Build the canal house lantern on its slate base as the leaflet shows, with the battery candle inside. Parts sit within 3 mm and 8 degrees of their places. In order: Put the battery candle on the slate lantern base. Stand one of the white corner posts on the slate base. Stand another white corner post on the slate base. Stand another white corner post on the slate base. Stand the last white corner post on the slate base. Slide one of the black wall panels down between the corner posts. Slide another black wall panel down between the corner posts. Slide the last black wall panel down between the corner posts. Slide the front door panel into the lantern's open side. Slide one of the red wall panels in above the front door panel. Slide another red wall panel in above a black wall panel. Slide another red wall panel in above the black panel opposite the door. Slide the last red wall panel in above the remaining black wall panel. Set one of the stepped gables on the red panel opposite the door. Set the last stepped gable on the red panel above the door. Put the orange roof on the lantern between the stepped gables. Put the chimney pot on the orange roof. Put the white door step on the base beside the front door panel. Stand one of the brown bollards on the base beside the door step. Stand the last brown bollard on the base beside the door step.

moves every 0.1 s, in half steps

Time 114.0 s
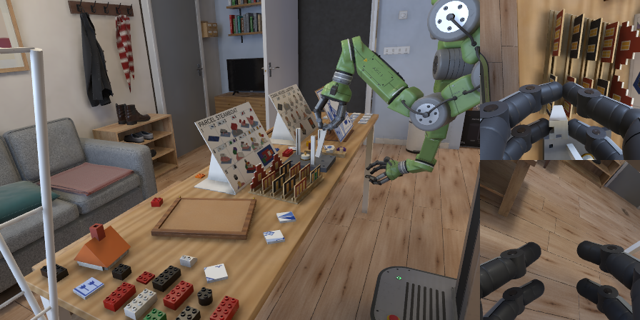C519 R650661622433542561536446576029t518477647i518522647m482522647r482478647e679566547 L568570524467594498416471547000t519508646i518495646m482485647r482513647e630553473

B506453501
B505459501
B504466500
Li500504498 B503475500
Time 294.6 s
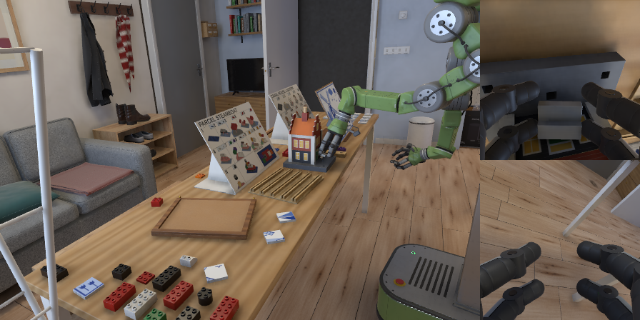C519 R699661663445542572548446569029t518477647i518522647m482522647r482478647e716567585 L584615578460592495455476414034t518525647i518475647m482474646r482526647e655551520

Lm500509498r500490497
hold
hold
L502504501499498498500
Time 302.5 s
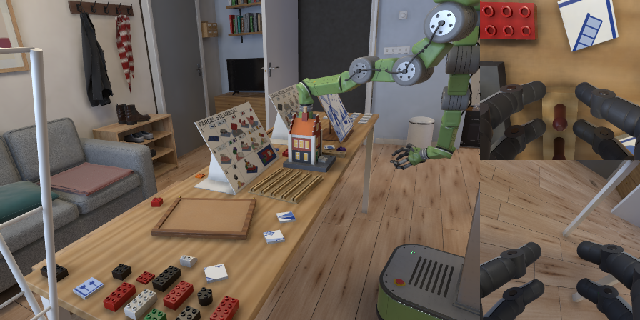C519 R698661663445542572548446569029t518477647i518522647m482522647r482478647e716567585 L571616626500600500549500587023t518520646i518480647m482480647r482520647e617530568

L501520498
L501514498
Le505548494
Le507548494
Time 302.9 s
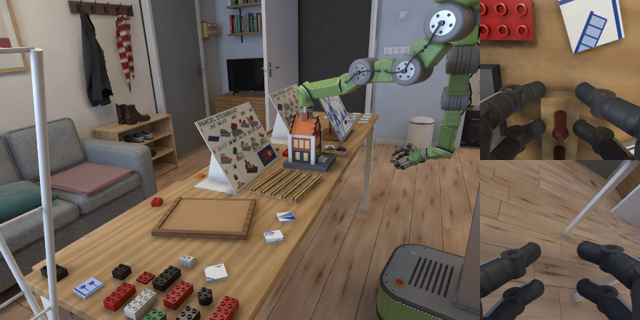C519 R698661663445542572548446569029t518477647i518522647m482522647r482478647e716567585 L571619626500600500549500587023t518520646i518480647m482480647r482520647e616532568

Le507546494
L501500498t500498500i500503500m500503500r500497500
Lt500496500i500505500m500505500r500495500e505544494
Lt500496500i500505500m500505500r500495500e505544494
Lt500496500i500505500m500505500r500494500e505544494
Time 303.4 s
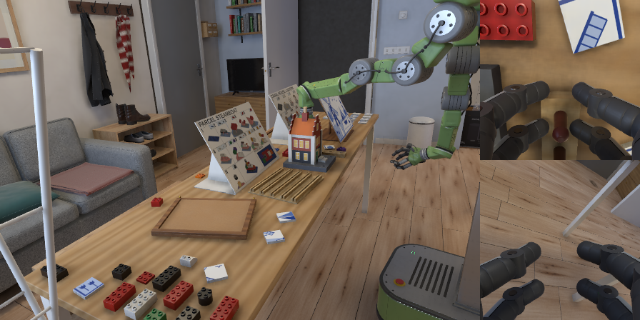C519 R698661663445542572548446569029t518477647i518522647m482522647r482478647e716567585 L571619625500600500549500587016t518517646i518484647m482484647r482516647e616532568

Lt500496500i500505500m500505500r500494500e505544494
Lt500496500i500505500m500505500r500494500e505544494
Lt500496500i500506500m500505500r500494500e505544494
Lt500496500i500506499m500500499r500499499e505544494
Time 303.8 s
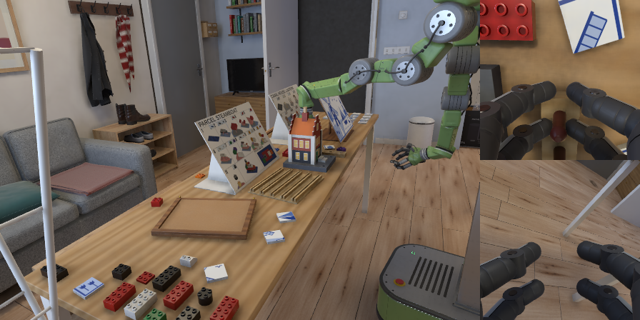C519 R699661663445542572548446569029t518477647i518522647m482522647r482478647e716567585 L571619625500600500549500587006t518512646i518489647m482487647r482512648e616532568

Lt500496500i500506500m500500499e505544494
Lt500496500i500505500e505544494
Lt500496500e505544494
Lt500499500i500502499m500502499r500498499
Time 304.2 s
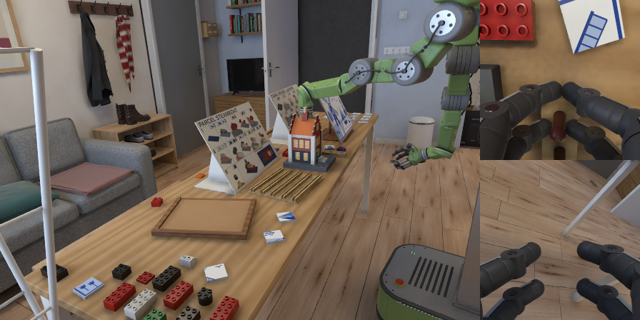C519 R698661663445542572548446569029t518477647i518522647m482522647r482478647e716567585 L571619625500600500549500587000t518508647i518494647m482486647r482513647e616532568

Lt500497498i500507496m500507497r500493497e505544494
Li500506497m500506498r500494498e505544494
Le505544494
Le505544494
Le505544494
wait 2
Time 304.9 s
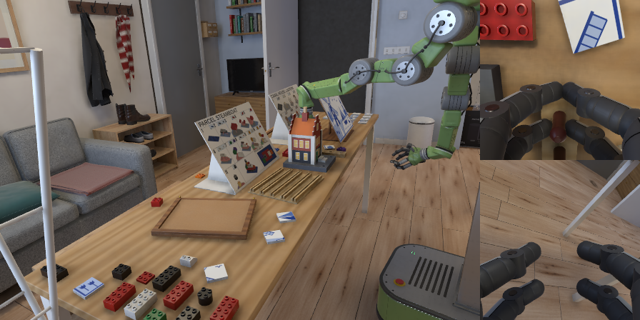C519 R698661663445542572548446569029t518477647i518522647m482522647r482478647e716567585 L571619625500600500549500587000t518508646i518495646m482487646r482512646e616532568

hold
L502482499e502502499
L502466499t500498499i500504498e505506494
L507452504
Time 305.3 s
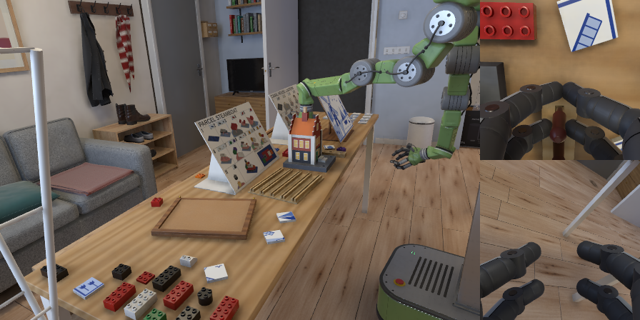C519 R698661663445542572548446569029t518477647i518522647m482522647r482478647e716567585 L571615626500600501549500587000t518508646i518495646m482487646r482512646e617532567

L516442512500502500500
L534426523499514498500
L548416529499528498500
L552416520499548498500
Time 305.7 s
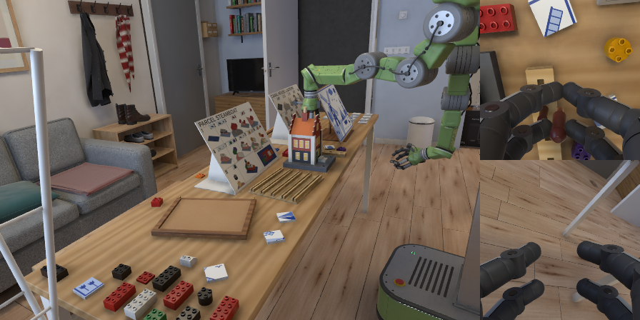C519 R698661663445542572548446569029t518477647i518522647m482522647r482478647e716567585 L578599631500600501561499579000t518508646i518495646m482487646r482512646e621527567

L549426504499566496500
L541440484501582496500
L534452469503592495500
L529466456503594495500
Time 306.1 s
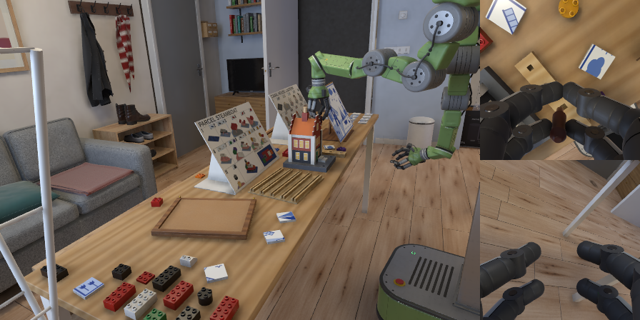C519 R699661663445542572548446569029t518477647i518522647m482522647r482478647e716567585 L587586627503600501595497530000t518508646i518495646m482487646r482512646e627524563

L522476449503596497500
L519484444501596498500t500498499
L517490439502596499500
L513496433504596499500
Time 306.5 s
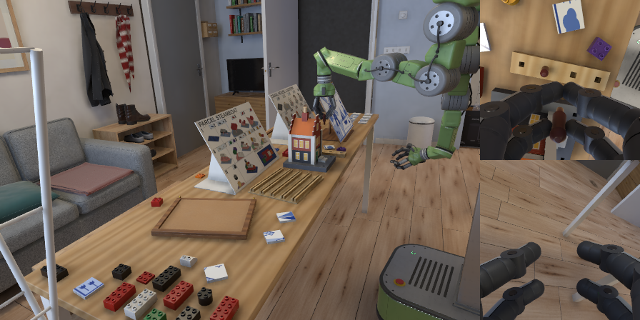C519 R699661663445542572548446569029t518477647i518522647m482522647r482478647e716567585 L591583615504600501592497461000t518509646i518496646m482487646r482512646e632528553

L512502428504596499500
L508508422502596501500
L505514419501594502500
L504520415501596502500
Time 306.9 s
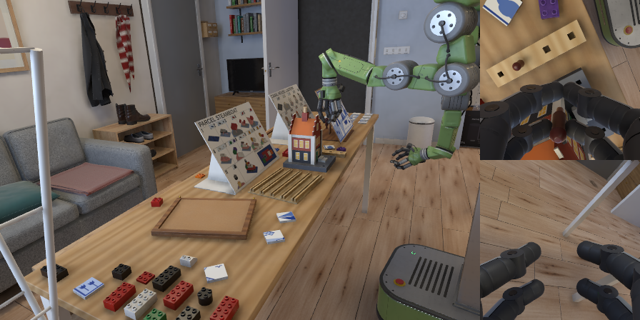C519 R699661663445542572548446569029t518477647i518522647m482522647r482478647e716567585 L592585599503600501545500411000t518509646i518496646m482487646r482512646e638534541

L498526409501596502500
L492538402501596504500
L485552396499592504500
L476566392497580505500
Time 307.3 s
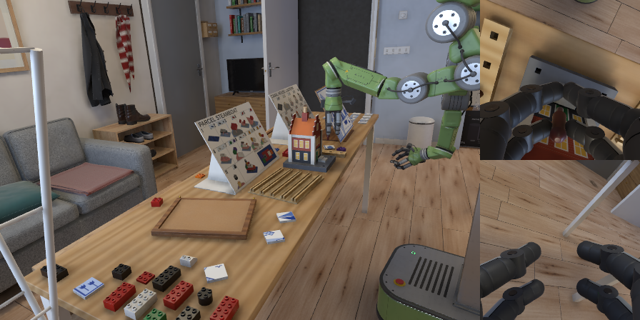C519 R699661663445542572548446569029t518477647i518522647m482522647r482478647e716567585 L589594578501600501478501402000t518509646i518496646m482487646r482512646e644544529

L465576398497566505500
L463576417499544502500
L466568441498522501500
L478552467498508501500
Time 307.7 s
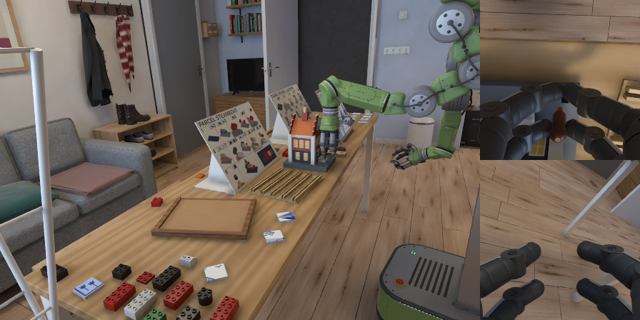C519 R699661663445542572548446569029t518477647i518522647m482522647r482478647e716567585 L582609562501600500452501412000t518509646i518496646m482487646r482512646e647555523

L490534486499502502500
L497516497i500503498
hold
hold
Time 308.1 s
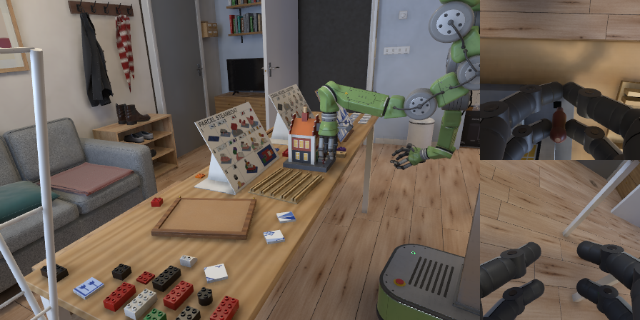C519 R699661663445542572548446569029t518477647i518522647m482522647r482478647e716567585 L581613562500600500452500413000t518508646i518495646m482487646r482512646e647557522

Li500503499
L502500499
L502502499501500498500
L504504499503502497500
L504504499505502496500
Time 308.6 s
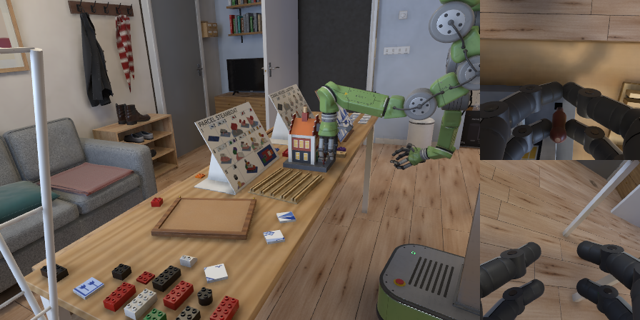C519 R698661663445542572548446569029t518477647i518522647m482522647r482478647e716567585 L581613562501600501451501413000t518508646i518495646m482487646r482512646e647557522

L504504499503500497500
L502504499
L500506500i500504498
L498506501
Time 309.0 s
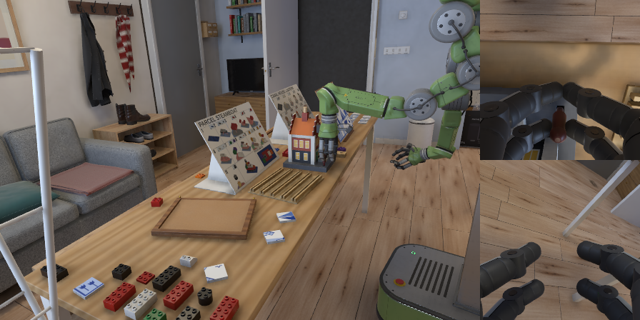C519 R699661663445542572548446569029t518477647i518522647m482522647r482478647e716567585 L581614562502600502451503413000t518508646i518495646m482487646r482512646e647557522

L498506501
L500506500502500499500
L502506499i500504499
hold
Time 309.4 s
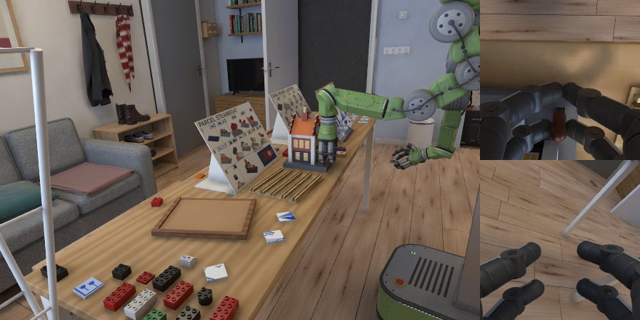C519 R698661663445542572548446569029t518477647i518522647m482522647r482478647e716567585 L581616562503600503451504413000t518508646i518495646m482487646r482512646e646558522

hold
hold
L502506499
L502512499
L502512499
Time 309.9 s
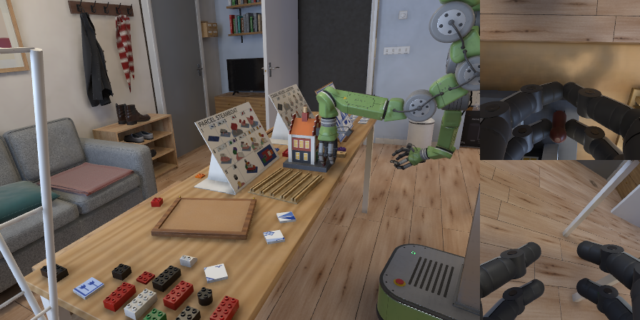C519 R699661663445542572548446569029t518477647i518522647m482522647r482478647e716567585 L581618562503600503451504413000t518508646i518496646m482487646r482512646e647558522

L500508500i500503498
Lt500501500i500499499m500502499r500498499
Lt500507500i500491500m500498500r500503500
Lt500510501i500486501m500495500r500507500
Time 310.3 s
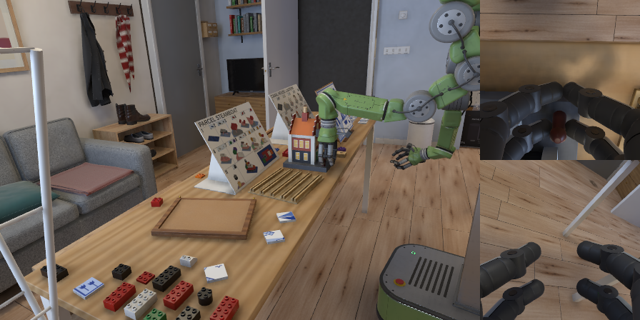C519 R699661663445542572548446569029t518477647i518522647m482522647r482478647e716567585 L581619562503600503451504413001t518510646i518494646m482486646r482512646e646559522

Lm500494500r500507500
hold
Lt500502500m500498500
hold
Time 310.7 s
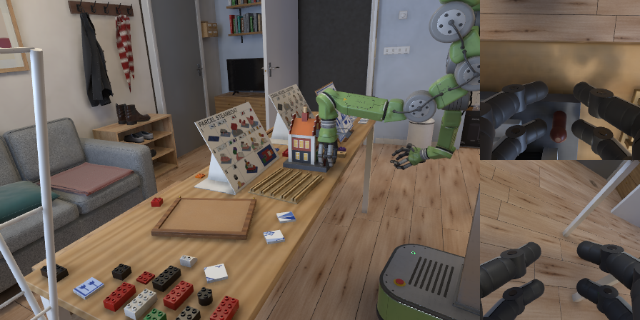C519 R698661663445542572548446569029t518477647i518522647m482522647r482478647e716567585 L581619562503600503451504413021t518519647i518482647m482481646r482519646e646559522

hold
hold
hold
hold
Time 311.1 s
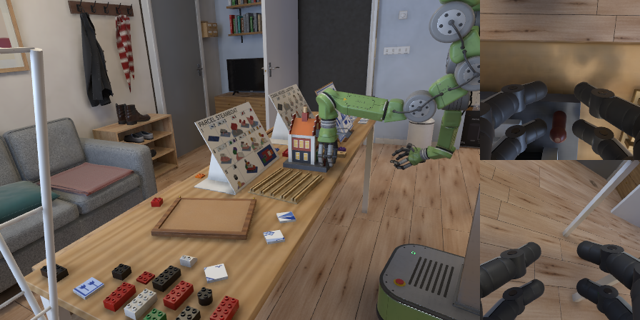C519 R699661663445542572548446569029t518477647i518522647m482522647r482478647e716567585 L581619562503600503451504413022t518519647i518481647m482481646r482519646e646559522

hold
hold
hold
hold
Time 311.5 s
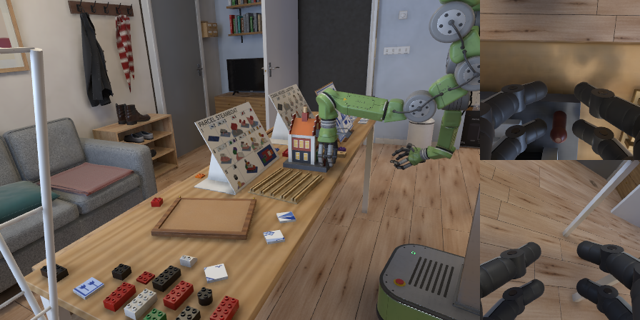C519 R698661663445542572548446569029t518477647i518522647m482522647r482478647e716567585 L581619562503600503451504413022t518519647i518481647m482481646r482519646e646559522

hold
hold
hold
hold
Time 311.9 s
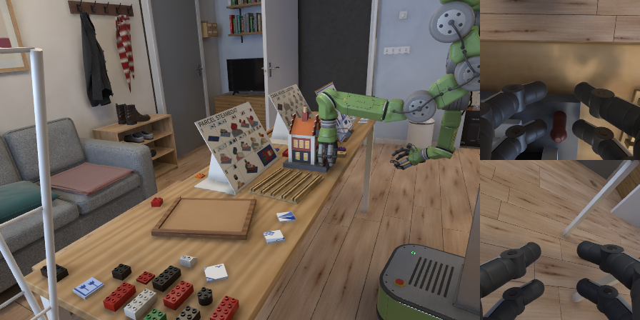C519 R698661663445542572548446569029t518477647i518522647m482522647r482478647e716567585 L581619562503600503451504413022t518519647i518481647m482481646r482519646e646559522

hold
L501486498
L501472498
L502458499
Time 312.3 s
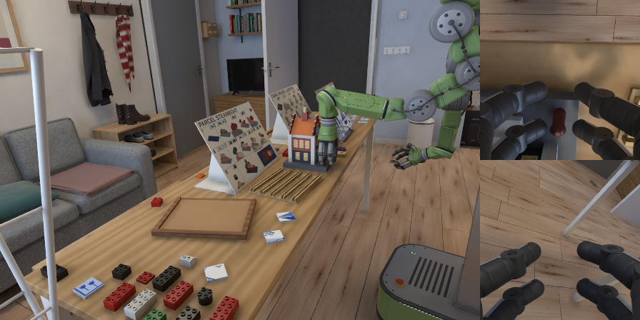C519 R698661663445542572548446569029t518477647i518522647m482522647r482478647e716567585 L581616562503600503451504413022t518519647i518481647m482481646r482519646e647558522

L506450507
L522454525
L539460545498500501500
L552458570
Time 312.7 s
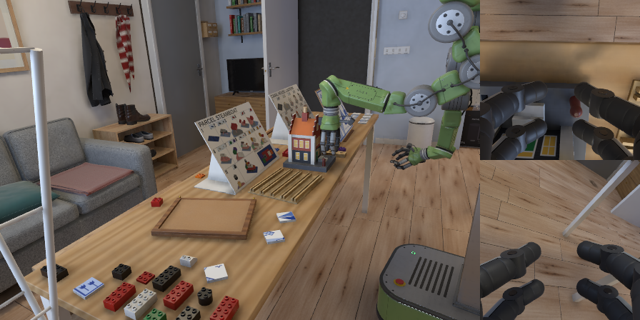C519 R698661663445542572548445569029t518477647i518522647m482522647r482478647e716567585 L585606567502600503451503413022t518519647i518481647m482481646r482519646e648554523

L559452591
L560456603
L555460613500500500500
L546468620
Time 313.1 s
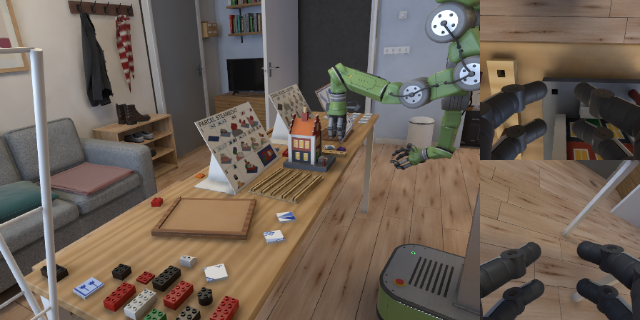C519 R699661663445542572548446569029t518477647i518522647m482522647r482478647e716567585 L598597588501600501451502413022t518519647i518481647m482481646r482519646e646548530

L537476623500500500500
L523486618
L510496610
L492508586
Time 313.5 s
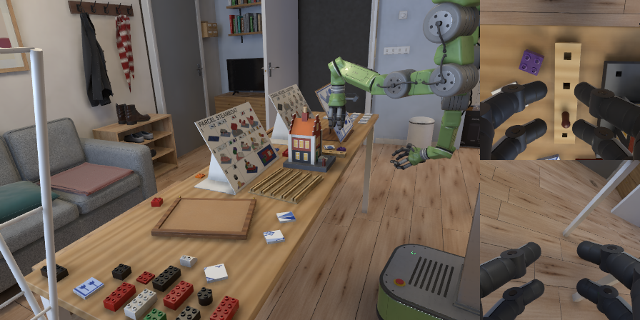C519 R699661663445542572548446569029t518477647i518522647m482522647r482478647e716567585 L603594614501600500451501413022t518519647i518481647m482481646r482519646e640542547

L477518557501498502500
L460530520
L448538495
L444540473
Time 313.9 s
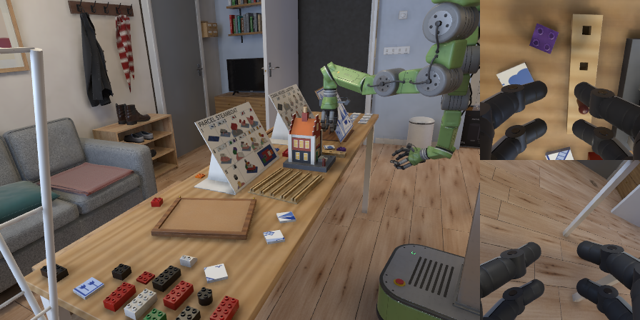C519 R699661663445542572548446569029t518477647i518522647m482522647r482478647e716567585 L596600621501600499452500412022t518519647i518481647m482481646r482519646e635542555

L450536465
L469530472
L490524486
L499514496
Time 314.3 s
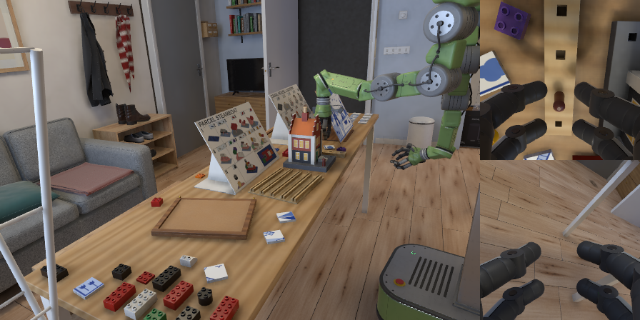C519 R698661663445542572548446569029t518477647i518522647m482522647r482478647e716567585 L588607616501600500452501412022t518519647i518481647m482481646r482519646e632546552

hold
hold
hold
L499510498
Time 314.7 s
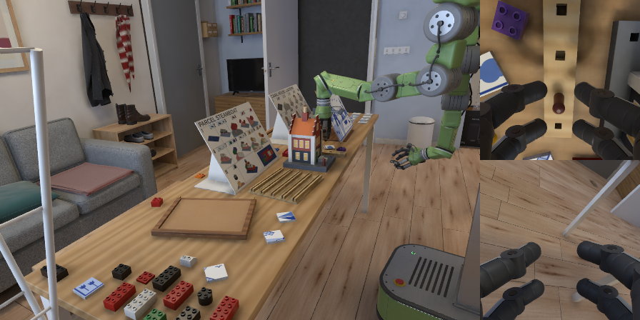C519 R699661663445542572548446569029t518477647i518522647m482522647r482478647e716567585 L588608616500600500452500412022t518519647i518481647m482481646r482519646e633546552

L499520498
L500528500
L498532501
L498530501
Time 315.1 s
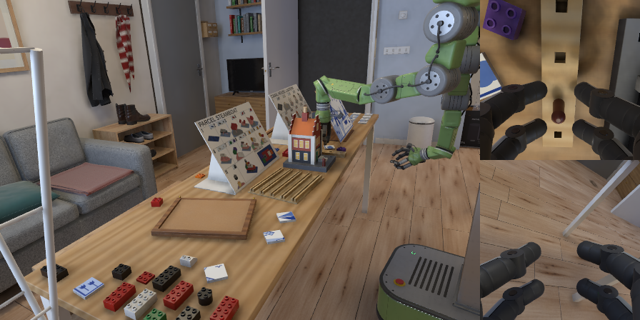C519 R699661663445542572548446569029t518477647i518522647m482522647r482478647e716567585 L588614616501600500452500412022t518519647i518481647m482481646r482519646e632548553

L500526500
L501520498
L501514498
hold
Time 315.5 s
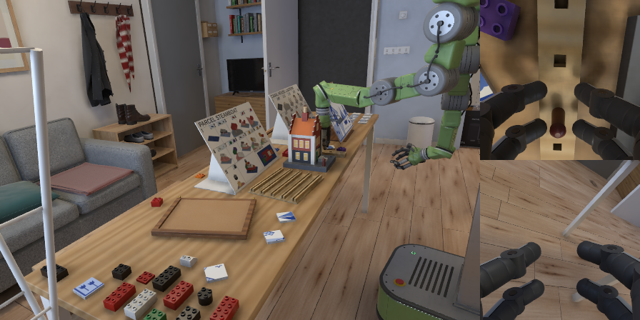C519 R699661663445542572548446569029t518477647i518522647m482522647r482478647e716567585 L588619616501600500452500412022t518519647i518481647m482481646r482519646e632550553

L500502500
Lt500497500i500504500m500502500r500498500
Lt500495500i500506500m500504500r500495500
L501498498t500495500m500504500
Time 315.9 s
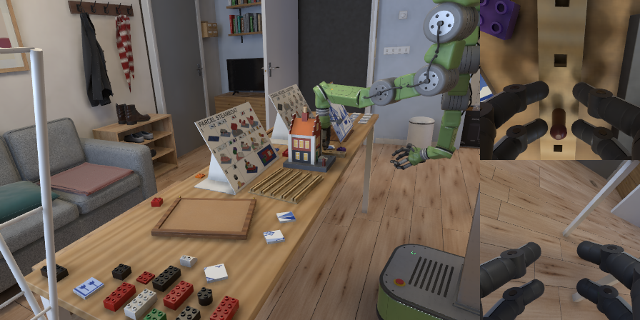C519 R699661663445542572548446569029t518477647i518522647m482522647r482478647e716567585 L588619616500600500452500412017t518517647i518484647m482482646r482518646e632550553

Lt500495500i500506500m500505500r500495500
Lt500495500i500506500m500505500r500495500
Lt500495500i500506500r500495500
Lt500495500i500506500m500505500r500495500
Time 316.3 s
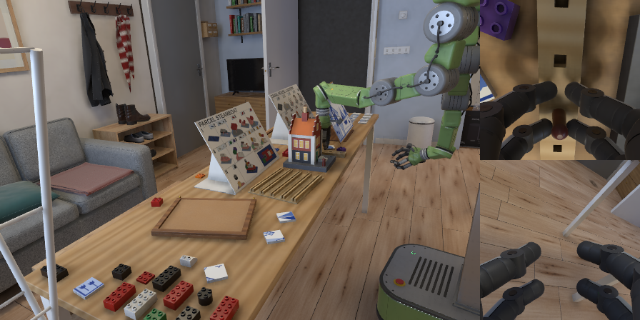C519 R699661663445542572548446569029t518477647i518522647m482522647r482478647e716567585 L588619616500600500452501412004t518510647i518490647m482487647r482513647e632550553

Lt500495500i500506500m500500499r500500499
Lt500499499i500502499m500502499r500498499
Lt500497498i500506496m500507497r500492497
Lt500492496i500513493m500514495r500485495
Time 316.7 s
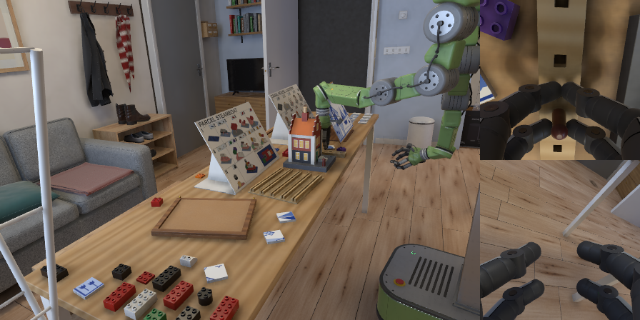C519 R699661663445542572548446569029t518477647i518522647m482522647r482478647e716567585 L588619616500600500452500412000t518508646i518494647m482487646r482512646e632550553

Lt500487494i500519490m500521491r500479491
Lt500494498i500509496m500511496r500489496
L502496499t500499499i500503499m500505498r500495498
L502484499i500502499
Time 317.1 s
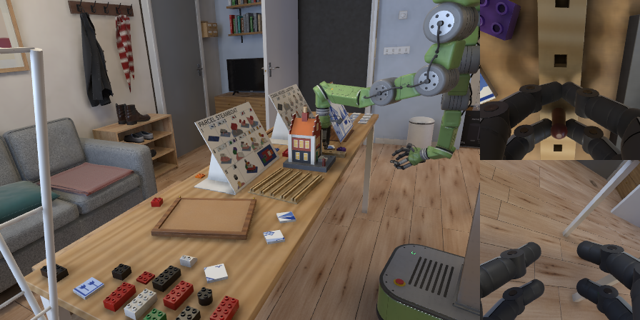C519 R699661663445542572548446569029t518477647i518522647m482522647r482478647e716567585 L588619616500600500452501412000t518508646i518495646m482488647r482511647e632550553

L501470498t500499499r500495498
L501452498
L503436495
L503416489e503480495
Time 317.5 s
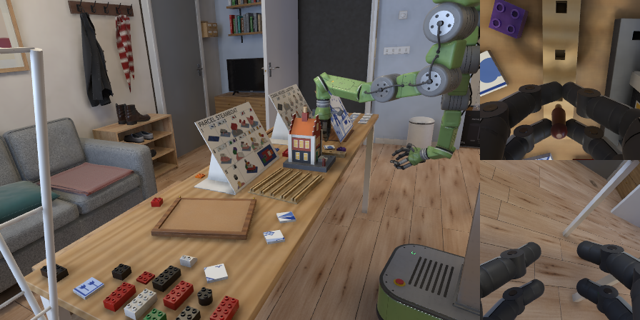C519 R699661663445542572548446569029t518477647i518522647m482522647r482478647e716567585 L588607616500600501452501412000t518508646i518495646m482488647r482511647e632547552

L504404478
L509406462
L514418448
L516444437
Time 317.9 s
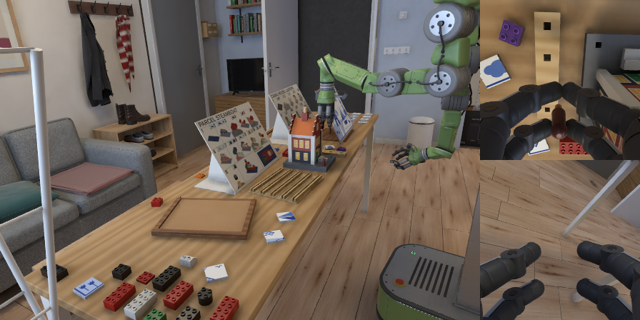C519 R699661663445542572548446569029t518477647i518522647m482522647r482478647e716567585 L590588607500600501452501412000t518508646i518495646m482488647r482511647e635541547

L517472432
L517506430
L516534435
L514566443
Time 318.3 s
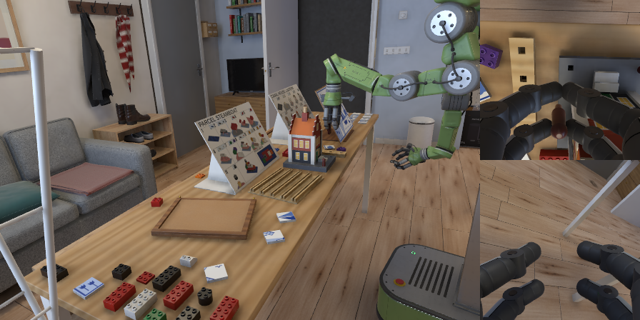C519 R699661663445542572548446569029t518477647i518522647m482522647r482478647e716567585 L593592593500600501452501412000t518508646i518495646m482488647r482511647e641543536

L511586455
L508588470
L506576484t500497499i500504499
L502556493
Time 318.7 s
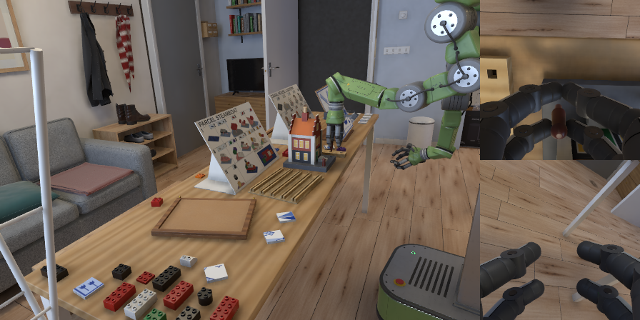C519 R699661663445542572548446569029t518477647i518522647m482522647r482478647e716567585 L595609588501600500452501412000t518508646i518495646m482488647r482511647e645552530

L501536498
L502516499
hold
hold
L502500501
